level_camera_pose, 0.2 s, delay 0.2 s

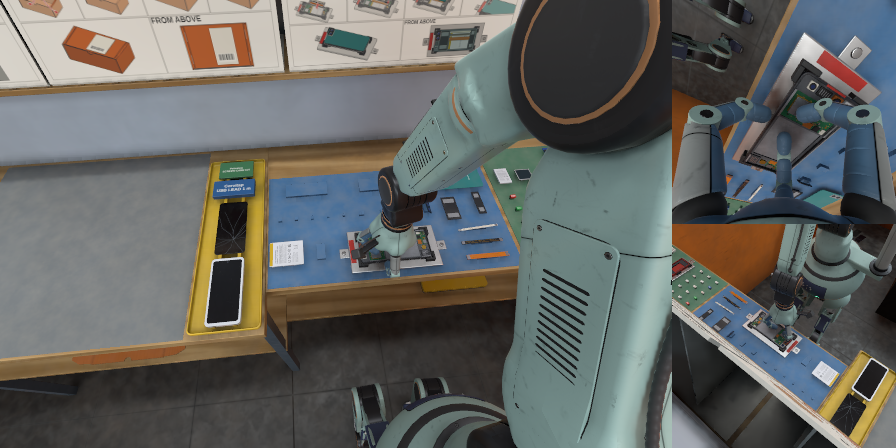R 113 643 316, 0 100 -1, -12 1 99, 31, tips 0 -24 132, 21 12 132, -20 12 132. Base. Camera 1488, 0 85 53, 100 0 0
R528661329500600499488501599031t500500500i500500500m500500500 B500500500

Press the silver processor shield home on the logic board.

R528664329500600499488501599032i500501501
